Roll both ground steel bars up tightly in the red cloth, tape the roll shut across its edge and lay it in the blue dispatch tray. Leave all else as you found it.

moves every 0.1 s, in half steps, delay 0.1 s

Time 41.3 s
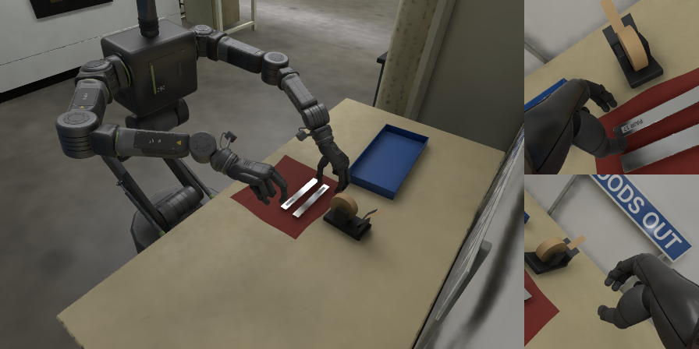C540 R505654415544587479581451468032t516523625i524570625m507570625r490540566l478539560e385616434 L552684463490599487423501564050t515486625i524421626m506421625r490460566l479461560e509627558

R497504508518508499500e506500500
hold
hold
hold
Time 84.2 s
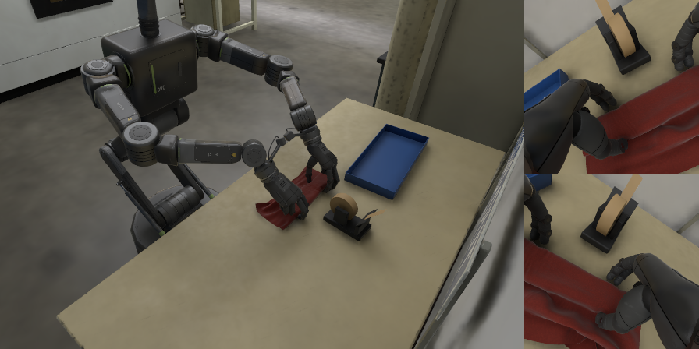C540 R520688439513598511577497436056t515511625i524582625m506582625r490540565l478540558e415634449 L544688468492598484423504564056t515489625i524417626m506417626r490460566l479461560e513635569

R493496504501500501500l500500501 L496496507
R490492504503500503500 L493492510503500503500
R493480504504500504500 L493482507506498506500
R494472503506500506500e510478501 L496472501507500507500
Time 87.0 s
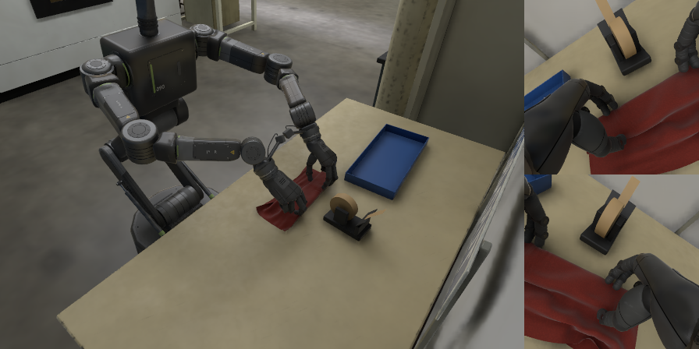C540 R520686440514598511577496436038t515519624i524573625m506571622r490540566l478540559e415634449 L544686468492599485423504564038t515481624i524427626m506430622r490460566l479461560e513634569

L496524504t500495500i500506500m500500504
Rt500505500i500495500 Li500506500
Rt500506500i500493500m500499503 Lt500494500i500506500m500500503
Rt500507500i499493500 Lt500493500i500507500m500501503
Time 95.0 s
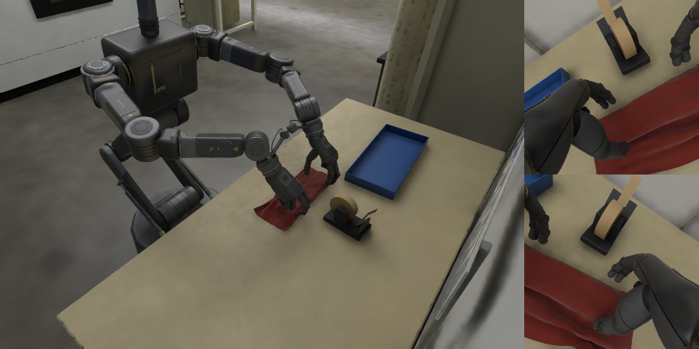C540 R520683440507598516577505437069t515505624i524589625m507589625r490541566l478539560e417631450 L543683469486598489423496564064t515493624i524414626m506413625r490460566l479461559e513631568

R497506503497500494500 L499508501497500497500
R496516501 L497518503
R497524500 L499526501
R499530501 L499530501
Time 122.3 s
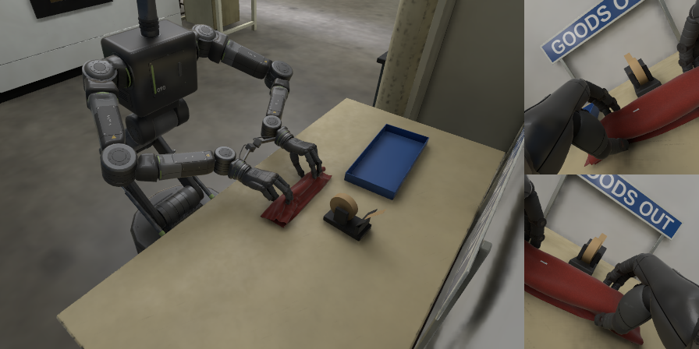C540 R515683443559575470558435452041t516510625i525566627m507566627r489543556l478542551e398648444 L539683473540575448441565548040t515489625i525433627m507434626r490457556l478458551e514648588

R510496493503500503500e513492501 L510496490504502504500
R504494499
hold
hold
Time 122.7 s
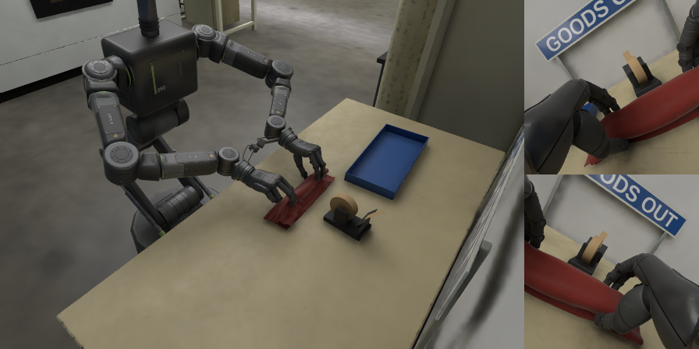C540 R516683442558576471559436451041t515510625i525566627m507566627r489543556l478542551e399647444 L541683471538577449440563550040t515489625i525433627m507434626r490457556l478458551e515647586

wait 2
R500492500499498499500 L500494500499500499500
R503490497497498497500 L503494497497500497500
R507490493496500496500 L507492493499500496500
R511492491496500496500 L510494490499500496500
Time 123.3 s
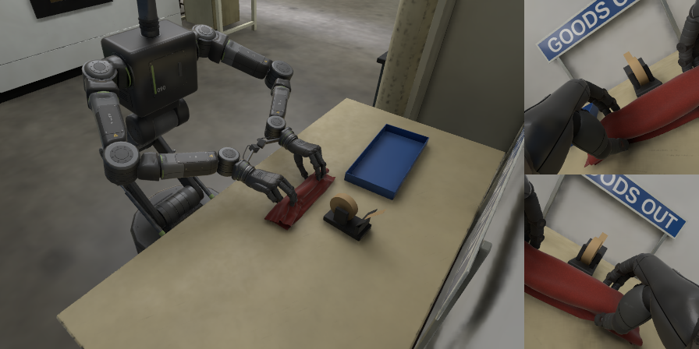C540 R517683441559575471559435452041t515510625i525566627m507566627r489543556l478542551e400647444 L542683471540576448441564548040t515489625i525433627m507434626r490457556l478458551e514648586

R514494489 L514494489
R516494487 L516496487
R517494486 L517494486
R517492486501500501500 L517494486503502503500
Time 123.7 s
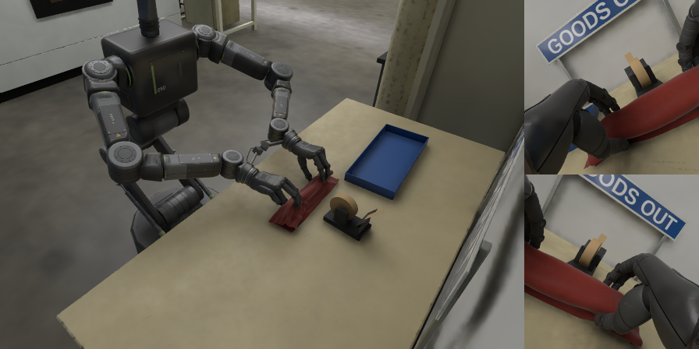C540 R521682438560574470558434452041t515510625i525566627m507566627r489543556l478542551e402648446 L545683468540575448441565548040t515489625i525433627m507435626r490457556l478458551e514648583

R517494486504500504500 L517496486506500506500
R514494489506500506500 L513496487506500506500
R508496491506500506500 L510496490506500506500
R506494497i495474491 L506494494504502504500e501484487
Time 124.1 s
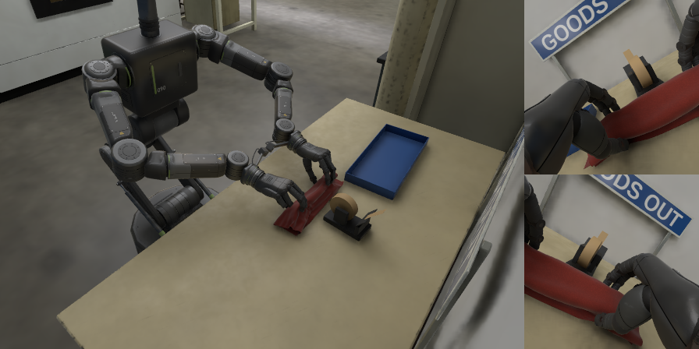C540 R524683436557577472560438450041t515510625i525566627m507566627r489543556l478542551e405646446 L548683465538578450439561550040t515489625i525433627m507435626r490457556l478458551e514646580

R501494499500498503500 L501494499e501488490
Le500494494
Rt504552483i495473490m498475488 L496494501500500500500
hold
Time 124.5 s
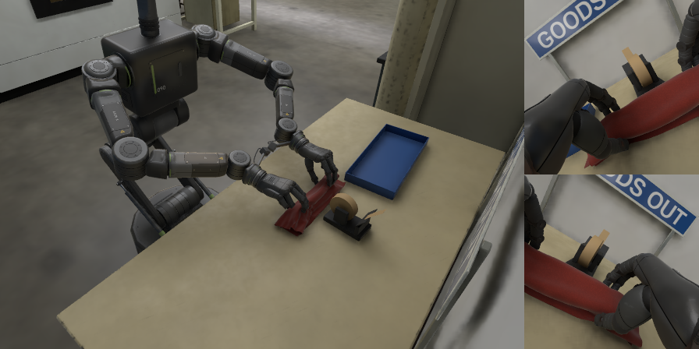C540 R525683435556578473561439450041t516510625i527566627m508566627r489543556l478542551e405645446 L549683465536579451438560551040t516489625i525433627m507435626r490457556l478458551e514645579

hold
hold
Rm496476489
hold
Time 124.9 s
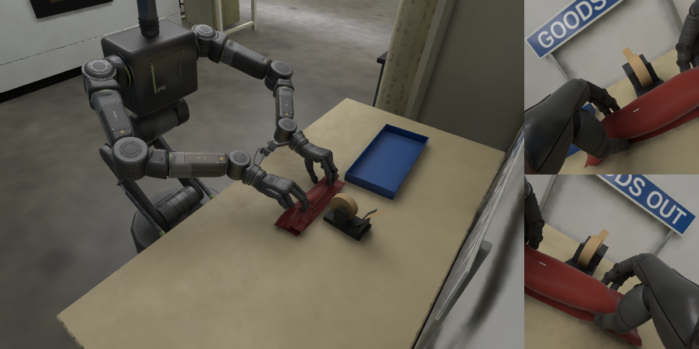C540 R525683435556578473561439450041t515509625i529565627m506564627r489543556l478542551e406645447 L549683465536579451438560551040t516489625i525433627m507435626r490457556l478458551e514645579

Rt504553483 L499494501
Lm498522490
hold
Li496525491
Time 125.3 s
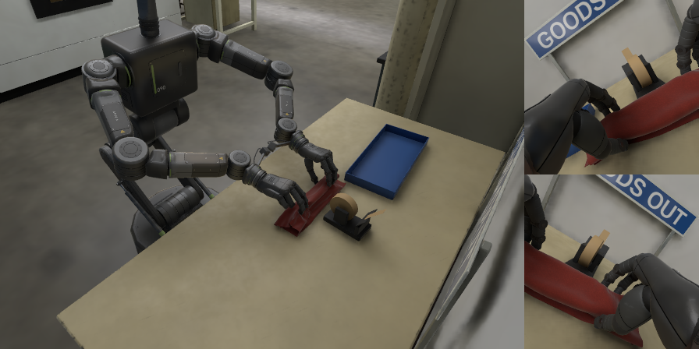C540 R525683435556578473561439450041t514507625i528563627m500562626r489543556l478542551e406645447 L549683464536579451438560551040t514489625i524433626m504435626r490457556l478458551e514645579

R497494500
hold
Lt505448483
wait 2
R497492500 L499490504m501523490
R497490500 L500488503
R499488499 L501486501
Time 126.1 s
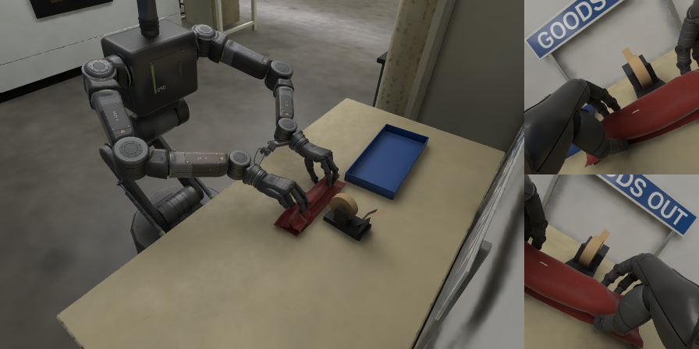C540 R525682435556578473561439450040t515507625i529563627m500561626r489543556l478542551e406645447 L549682465537579451438560551039t515489625i526433627m502437626r490457556l478458551e514644579

R500490497t504556483 L500490497t504448483i494526491
R506492494 L506492494
R510494490500500500500 L511494491
R514494489501500501500e521490507 L516494487503500503500
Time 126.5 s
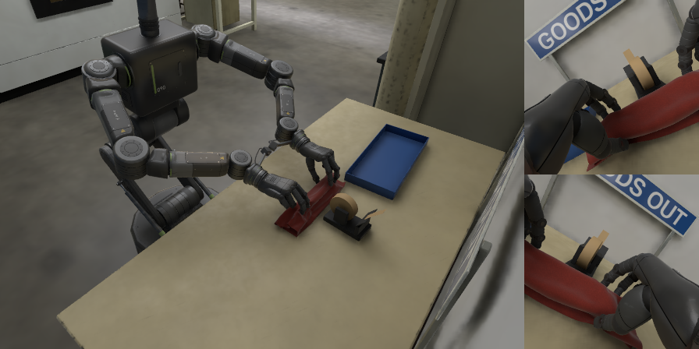C540 R526682434556578473561439450040t515507625i529563627m500561626r489543556l478542551e407644447 L550682463537579451438560551039t515489625i526433627m501437626r490457556l478458551e514644578

R516494487e523488508 L516496487i495527490
R516494487503500503500e523488508 L516494487504500504500
R514494489503498503500e523492508 L513494487t504449482m503517491
R514494494503498503500e523490508 L510494487503502503500t503449482i490531489m502510495
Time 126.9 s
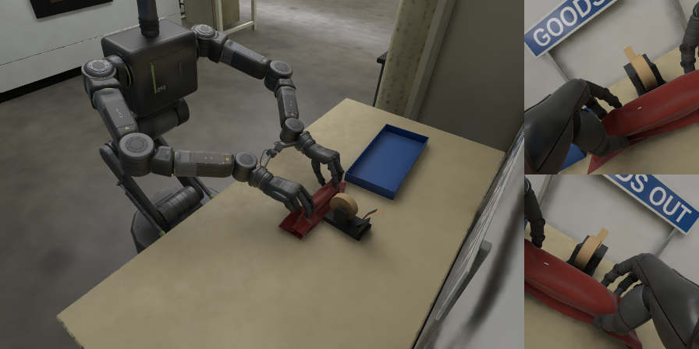C540 R530682430554580475562441448040t515506625i529563627m500560626r489543556l478542551e411642448 L555682460535581453436557551030t517485625i531431628m503449621r490457556l478458551e513642574

R511494494 L504496490503502503500
R506492500501498501500 L500494494i489532489m501511495
Lt503450481m500512494
Li493535488
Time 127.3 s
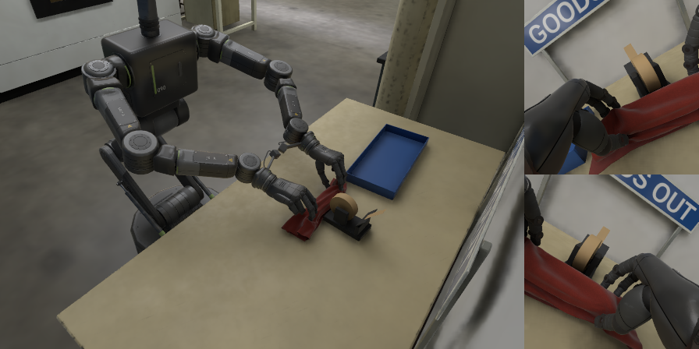C540 R532682430553581476564443448015t514523624i523544620m499561627r489543556l478542551e412641449 L556681459534582453436556552000t518460621i520446624m507454620r490457556l478458551e513641572

Rt505542483i498495498m506477488 Lt502475488m498507497
Rt505525489i496492498m502493498
Rt505525488i496491497m502493497 Li499518492
Rt505527487i496488495m501490496 Lt501473487i498520492m498509496
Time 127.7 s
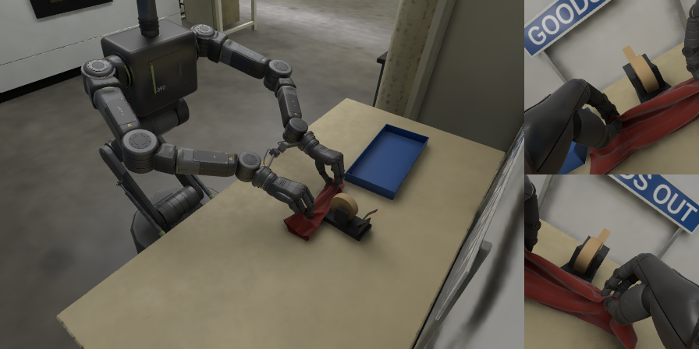C540 R532682430553581476563443448000t513539622i521548623m504547621r489543556l478542551e412641449 L556682459533582454436556553000t519459621i522446625m507454621r490457556l478458551e513641572

Rt506528486i498485493m501489495 Lt501473486m498510495
Ri496485494 Lt501472485i495521491m498510495
Rt505530485i494485494m500487494 Li493521491m499509496
Ri495483493m499487493 Lt501472485i493522490
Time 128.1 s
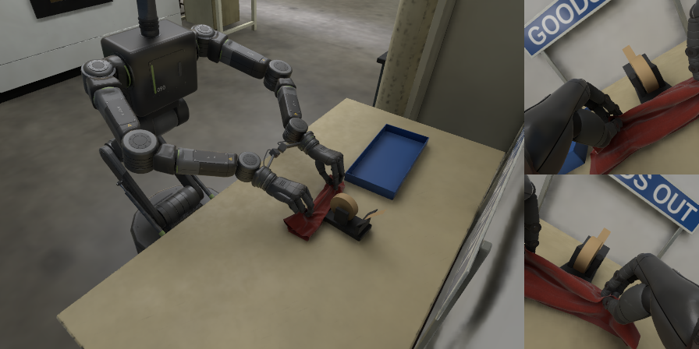C540 R531682430553581476563443448000t515538622i523547624m506546622r489543556l478542551e412641449 L556682459533582454436556553000t519458622i525447626m505459620r490457556l478458551e513641572

Rt505532484i495483491m499486492 Lt501471485
Rt505534483i493483491m499485492 Lt501470484i493523489m499508495
hold
Lt501470484m499509495
Ri493483491m498485490
Rt505534482 Lt501469484
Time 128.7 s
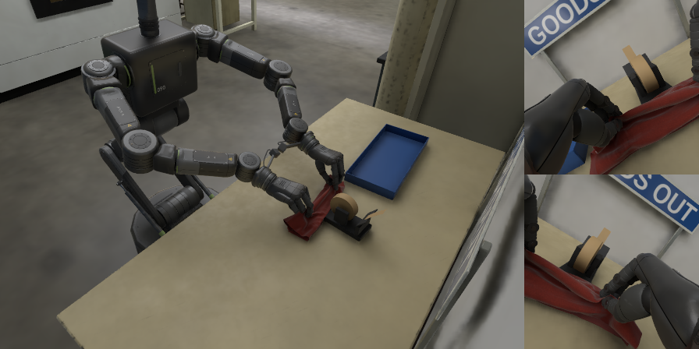C540 R531682430553581476563443448000t515538623i524546624m506545624r489543556l478542551e412641449 L556682459533582454436556553000t519458622i525447627m505461620r490457556l478458551e513641572

hold
Li492524489
Rt504534483 Li492523490
R500498500500502500500t504529487i495487494m498489493r500499501l500500501 Lt500475487i493520491m500503497r500501501
R500496500t501510496i499503500m500505499r500500503l501498503 L499494501t497494496i497503498m501486503r500502503l500501501
R499492501t500490501i502518502m500517501r501497507l501499505 L499492501t496515501i497488499m501473505r500501505l500501504
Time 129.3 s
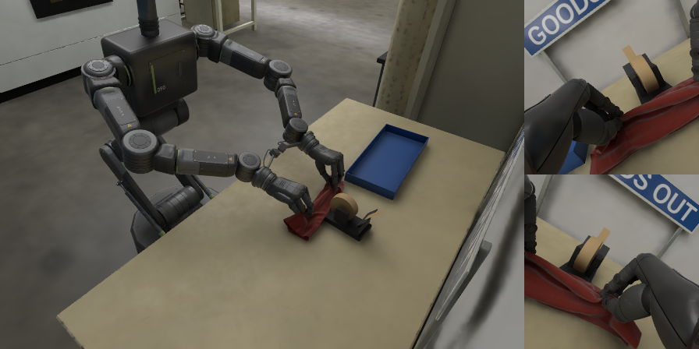C540 R532682430553581476563443447000t515538623i524547625m506546624r490543556l478542552e413641449 L556682459533582454436556553000t520457622i528447627m505462619r490457557l478458551e513641572

R499488501t499483501i502523501m500521501r500498505l501499504 L499490501t496522503i498484500m501469507r500502508l501502507
R499488501t499481502i500520500m500522502r500499503 L499490501t495526504i498483499m501472505
R499490501t500490501i499511499m500512501r500500502l500500502 L497490500t498512501i499490499m500488501r500501504
R499488501t500497500m500505500r500500502l500500502 L497488500t500503500i499497499m500497500r500500502l500500502
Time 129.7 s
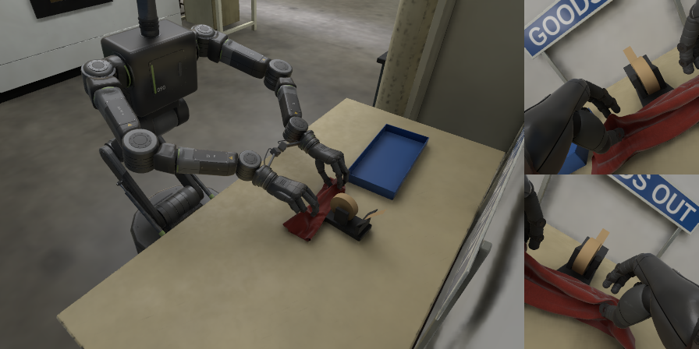C540 R532680430553581476563443447033t515523624i524570626m506570625r490541562l478540556e413640449 L556680459534582454436556553035t515478625i524429626m506428625r490460565l479461558e513640572

R497486500r500500502 L497486500
R496480501r500500502l500500501 L497480503t500499500
R493472504r500500502 L494472506501500501500e507478504
R490466507504500507500t500495500i500505500m500505500l500499501 L493466510504500507500t500506500i500494500m500494500e511464503
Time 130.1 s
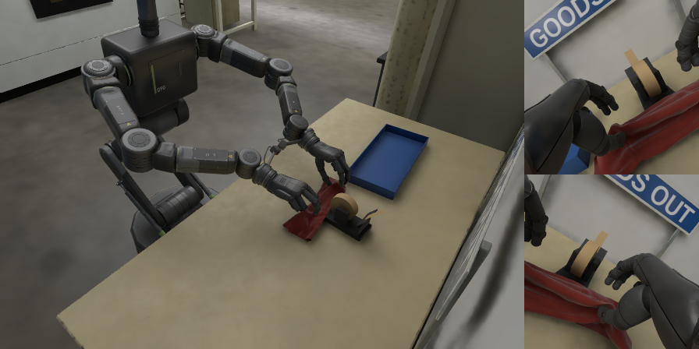C540 R531678430553581476563443447036t515522624i524572626m506572625r490541565l478540558e412638448 L555678459533582454436556553036t515479624i524428625m506427625r490460566l479460560e514638573

R484466507510500516500t500489500i500511500m500511500 L493466513510500513500t500512500i500488500m500489500
R483472506516500521500t500486500i500513500m500513500l501499501 L492472514516500518500t500513500i500487500m500487500
R482480504518500524500 L493480516520500523500t500509500i500491500
R483486503520500525500 L493484516521500524500
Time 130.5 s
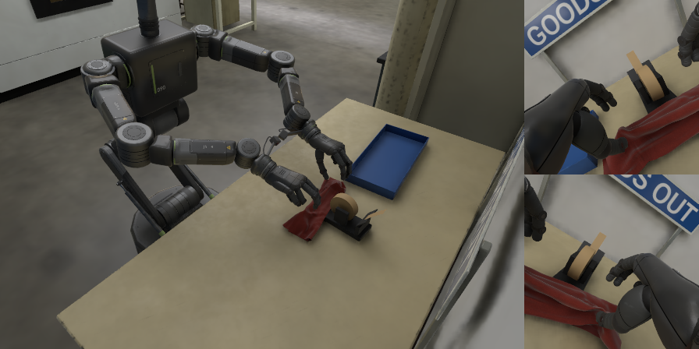C540 R528673431544588482568454443060t515510624i524584626m506584625r490541566l478539559e412630446 L554672462525588460431545557060t515490624i524416625m506415625r490460566l479460560e516629573

R482486501520500525500e511454500 L494486517521500524500
R482486504521500524500i500501500e511458503 L493486516521500524500
R482486504521500524500 L493488516520500525500
R484488504518500524500 L493486516517500523500
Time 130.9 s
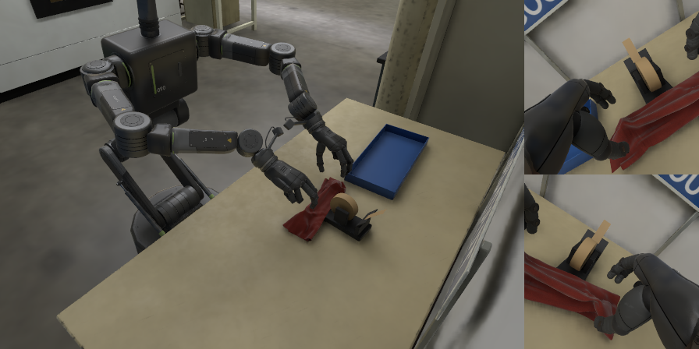C540 R525671432529596495574474438065t515507624i524586626m506586625r490541566l479539559e413622446 L553671465510596474425525562065t515493624i524413625m506413625r490460566l479460560e516622571

R487490504516500521500 L493490513516500518500
R490492504510500513500 L494492509511500511500
hold
R496496501501500501500
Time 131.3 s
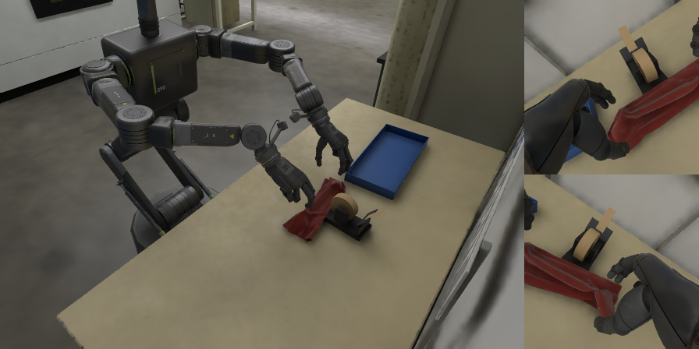C540 R522669433517598504577489437065t515506624i524587626m506586625r490541566l479539559e415620447 L551669467499599483423510563065t515493624i524413625m506413625r490460566l479460560e515620569

hold
hold
R506506494493500493500 L506506503493500493500
R513518487486502486500 L513518504487500484500
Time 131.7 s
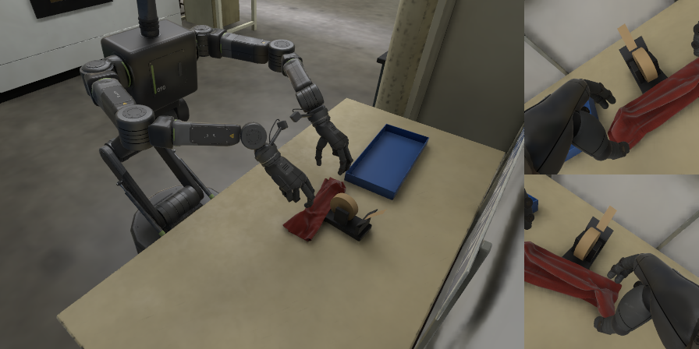C540 R522669432517598504577489437065t515506624i524587626m506586625r490541566l479539559e415620447 L551669467500598483423511563065t515493624i524413625m506413625r490460566l479460560e515620570

R518530482480502480500 L520530506484498476500e506522520
R521534479476500476500 L521534504482498473500e504528518
R521536479474500475500 L524534504480500472500
R520536480477500475500 L523538506480500472500
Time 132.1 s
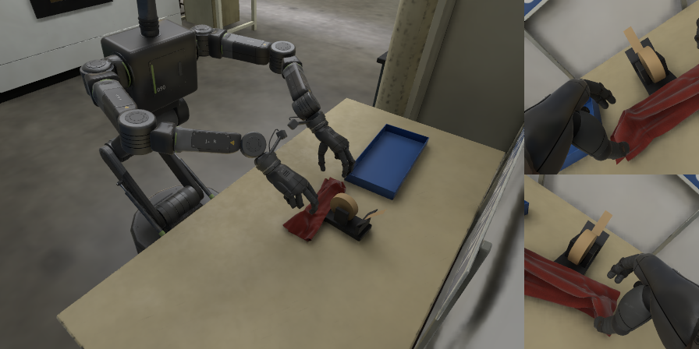C540 R527675428530595490574470439065t515506624i524587626m506586625r490541566l479539559e415626447 L556675467515595472426530560065t515493624i524413625m506413625r490460566l479460560e517626574

R518536484482500479500 L518536501484500476500
R513534487487500487500 L511534500491500486500
R507530493 L508530497496500493500
R503524497 L504526499
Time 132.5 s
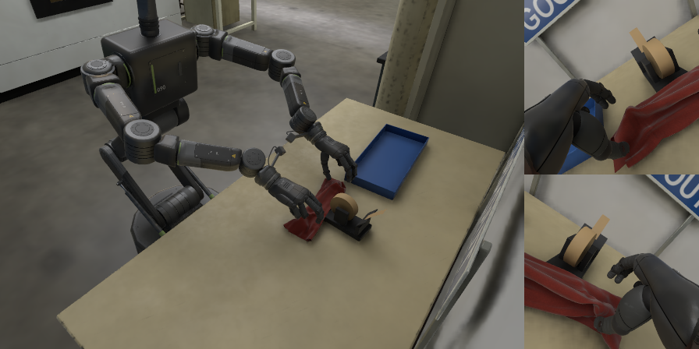C540 R531683424541589480569455443065t515506624i524587626m506586625r490541566l479539559e416634450 L560682467527589464431545557065t515493624i524413625m506413625r490460566l479460560e516634575

R489514509e496508499 L492514506
R475506520e480502486 L479506518e506504517
R463504528e469504477 L468506527e509502528
R458502534t500495500e462506476 L462504533t500505500e510502535
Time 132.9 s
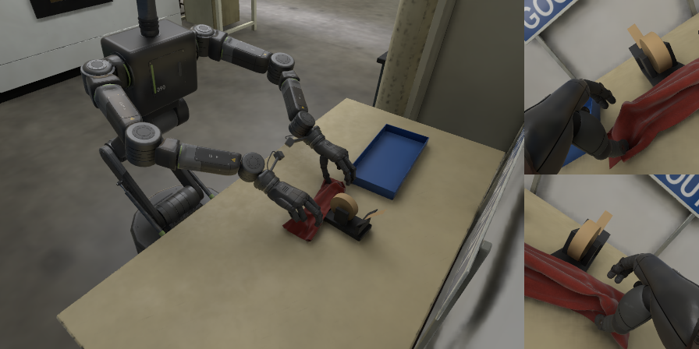C540 R528685426542589479569455444061t515511624i524587626m506586625r490541566l479539559e413635448 L559685469528589463431546557061t515489624i524413625m506413625r490460566l479460560e516635578

R452502537t500494500e460506478 L458504534t499506500
R451502538t499493500e462504479 L458504534t499508500
R451502538t499492500e465504482 L459502536t499509500
R452502537500500500500e466506483 L459504536t499509499
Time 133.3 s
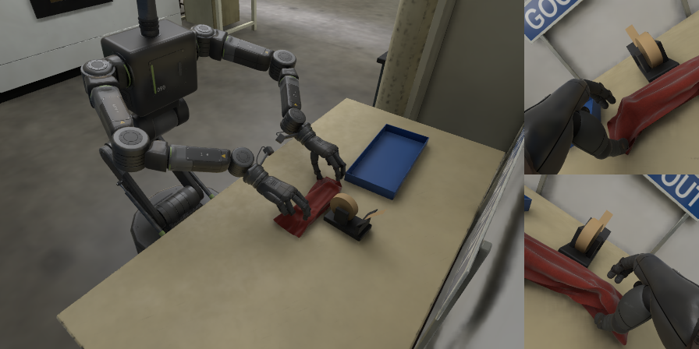C540 R520685433542588479569454443062t516510624i524587626m506586625r490541566l479539559e405636443 L551685475528588463431546557061t516489625i524413625m506413625r490460566l479460560e518636585

R452502537t499492500e469506486 L459504536t499510499
R453504538e470506487 L456504536
R453504538e472506489 L456504536t498510500
R451504538t499493499e473506490 L456504536
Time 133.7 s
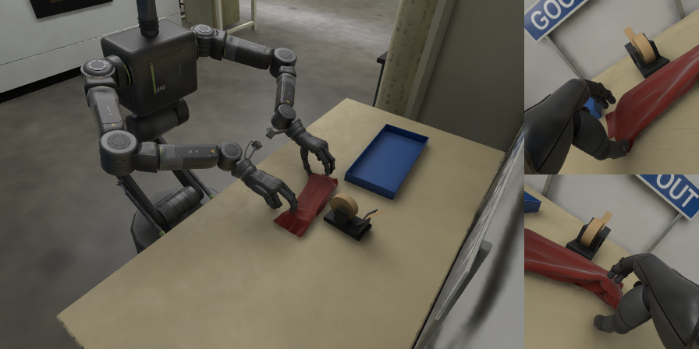C540 R511685440542588479568454443063t515508625i524587626m506586625r490541566l479539559e399637441 L543685481528588463431546556063t516491624i524413625m506413625r490460566l479460560e519637592

R451504538t499492499 L458506537t497510500
R453504536 L459506536
R459504533 L465506533t497510499
R466502528t499493500 L470504527
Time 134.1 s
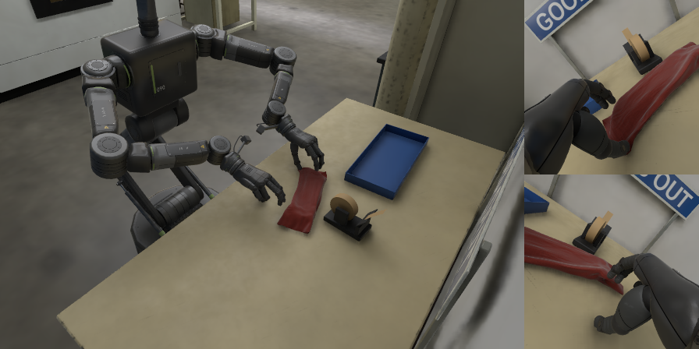C540 R503685447542588479568454443065t515507624i524587626m506586625r490541566l479539559e393638439 L536684487528588462431546556064t516492625i524413625m506413625r490460566l479460560e519638597

R477492520 L482494518
R489478509500500503500 L492478509501500501500
R497462500506500508500e504464493 L496462499507500507500t497508499e507466493
R503450497514500514500t500503500 L497450492511500514500t500497500e508452483
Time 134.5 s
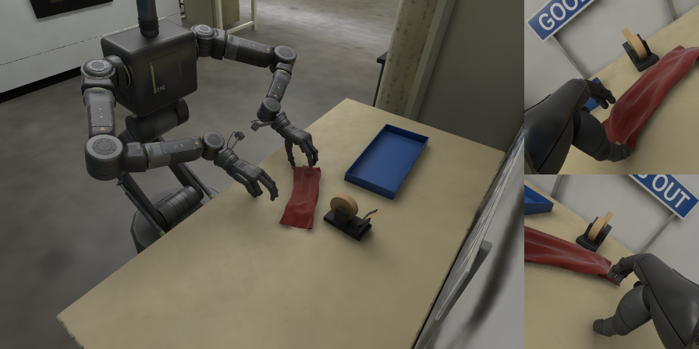C540 R499682450541589480569455443071t514501624i524587626m506586625r490541566l479539559e392636438 L533682490527589463431545557072t514501624i524413625m506413625r490460566l479460560e519636598

R506452497520500520500t501505500 L494452486517500523500t501493500e508446475
R507460499524500524500t501505500 L494460483520500528500e506452469
R507464499526498525500 L494464480520502531500t501496500e503454463
R508464497526498525500 L496466482519502530500
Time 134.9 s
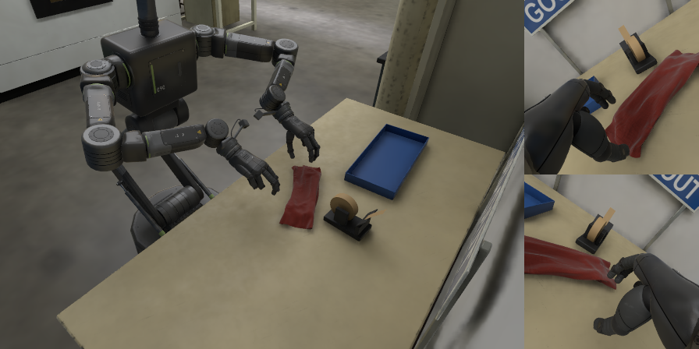C540 R500674450528596493574474438066t515506624i524587626m506586625r490541566l479539559e396626437 L532674488513596474425526561067t514495624i524413625m506413625r490460566l479460560e521626593

R504472499520500523500t500501500 L494470486516502524500
R503478500514500517500 L494478489513500518500
R501486501509500508500 L496486496507500510500
hold
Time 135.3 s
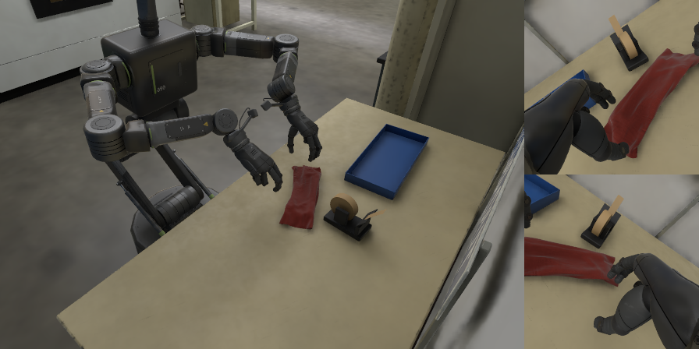C540 R501669450515599505577492436065t515506624i524587626m506586625r490541566l479539559e399621438 L530670485497599484423508563065t514494624i524413625m506413625r490460566l479460560e520621588

L499498501
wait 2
R497500500
hold
R497500500
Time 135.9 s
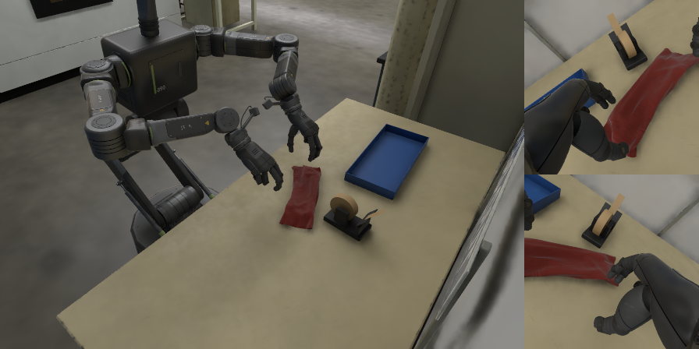C540 R501669450514599506577493436065t515507624i524587626m506586625r490541566l479539559e399621438 L530669485497599484423507563065t514494624i524413625m506413625r490460566l479460560e520621588

L499500501
hold
hold
hold
R504502499500496500500t500503500i500498500m500497500 L499500499499498499500t501496500i500503500m500503500
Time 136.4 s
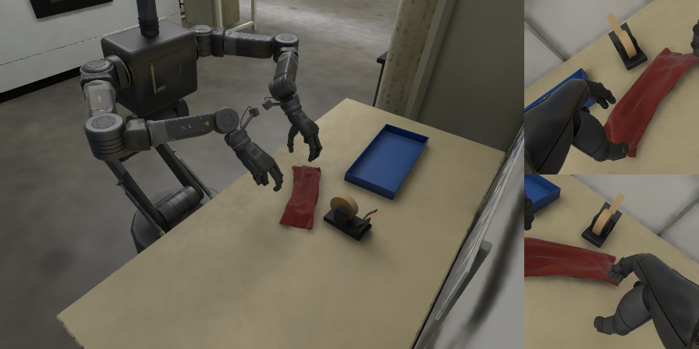C540 R501669450514599506577493436065t515507624i524587626m506586625r490541566l479539559e399621438 L530670485497599484423507563065t514494624i524413625m506413625r490460566l479460560e520621588

R513504496500494497500t500509500i500492500m500492500 L501502496497494497500t501490500i500509500m500508500
R523508491500490494500t500502500i499500500m500499500 L504508490494490494500t500487500i500513500m500512500
R530510487500486494500t501511500i499496500m500496500r500500499l500500499 L507510487493486490500t500488500i500512500m500512500
R534512486501482493500t500501500i500497500r500499500l500500501 L507514484491484489500t500490500i500512500m500512500
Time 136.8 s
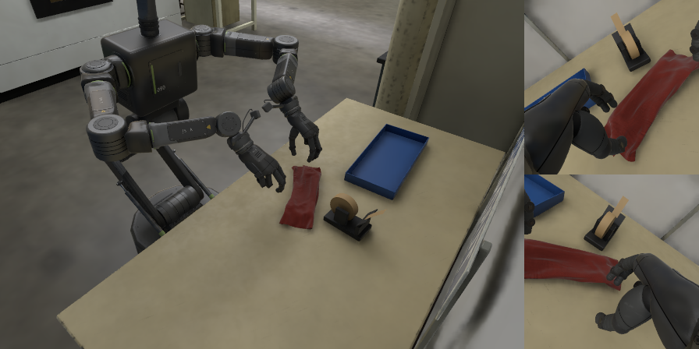C540 R505671448516598508581491442055t515513624i523583626m506582625r490541566l479539559e400623439 L532671483501598481420512558041t515481624i524426625m506425625r490460566l479460560e520623586

R535512484501482493500t500504500m500495500l500500501 L508514483490484487500t500491500i500512500m500512500
R535514484500482492500t499502500i500495500m500496500 L508516483490484487500t500491500i500510500m500510500
R538514484500482492500t500511498i500495499m500495499r500501499l500500499 L508514483489484489500t500492500i500505500m500505500
R538514484501482493500t502525494i499488498m500489497r500500497l501500497e524510513 L508516483489482489500t500498499i499502499m500502499e491516475
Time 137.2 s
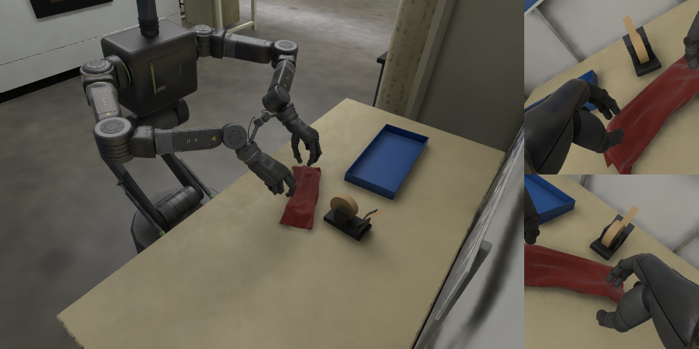C540 R513675445520598510587488452042t515519624i523576625m506576625r490540566l479539560e403626441 L534674479511596475415522548017t515470624i524438625m506438625r490460566l479460560e519627582

R538514484501482493500t500503500i500497500m500498500r500501500l500500499e527508515 L510514482490482487500t501487496i498508498m500508497r500500498l500500498
R537512483500482492500t499490502i500503501m500503502r500500501l500500501 L508514483490484487500t500498500i500501500m500501500r500500499l500501500
R535514484500482492500r500500502 L508516483490484487500t501493498i500503499m500503499l500500499
R535514484499482493500 L508516483490484487500t499506502i501496501m500497501r500500501l500500501
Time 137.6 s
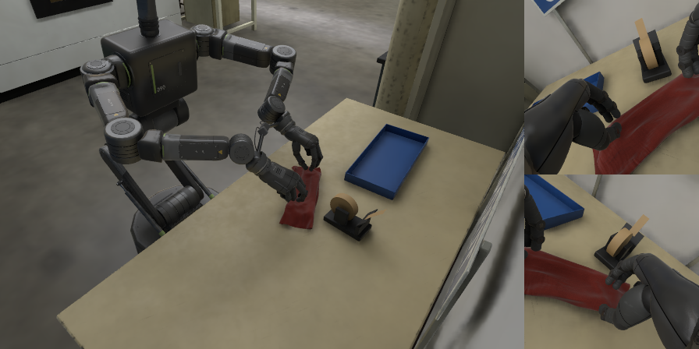C540 R521678442523596514592484463040t515520624i523575626m506575625r490540566l478539559e409628444 L536678475522593471412533536007t516464623i523442624m506441624r490460565l478461559e517630576

R535514487500484494500m500501500 L508514483490484490500t500499500i500501500m500501500
R528510489500486494500 L507510487491486492500t501489497i499506499m500506498r500500498l501500498
R521510493500490494500 L504508490493490493500t500502501i500498501m500498501r500500501l501500500
R510510496500494497500 L501510496r500500501
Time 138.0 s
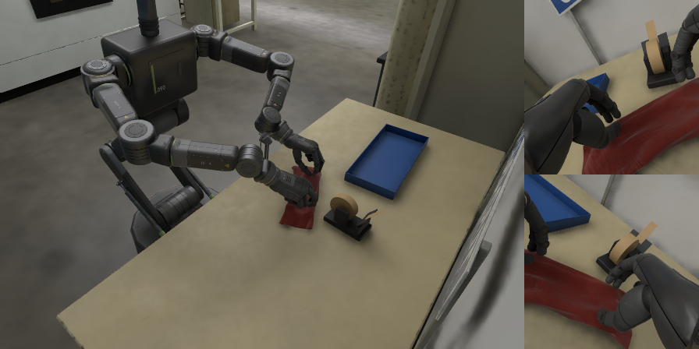C540 R527681439525596517594481473043t514518624i523576626m506576626r490540566l478539560e415633448 L538680472531589468412540525000t516459622i523444624m506444623r490460565l479461558e514634572

R503512500 L499512499i501495501m500495502
R499514501 L499514501
R497512503 L499514501
R497512503 L500514503
